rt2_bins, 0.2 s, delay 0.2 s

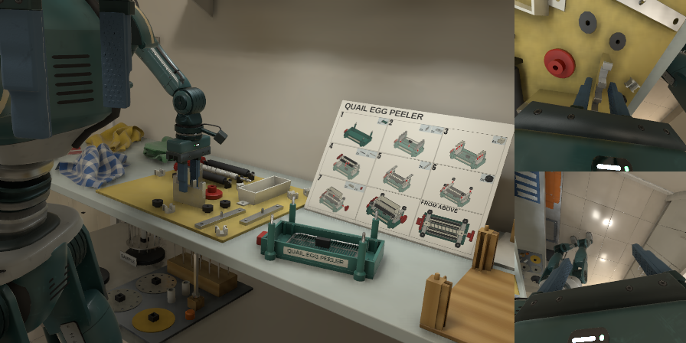R 303 -373 1243, 0 0 -100, 0 -100 0, 110. L 142 444 908, -1 0 -100, -42 -91 0, 30. Base. Camera 481 -707 1304, -14 95 -28, 99 16 4

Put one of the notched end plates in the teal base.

0 128 128 128 128 128 128 0 128 128 128 128 128 128 255 128 128 128
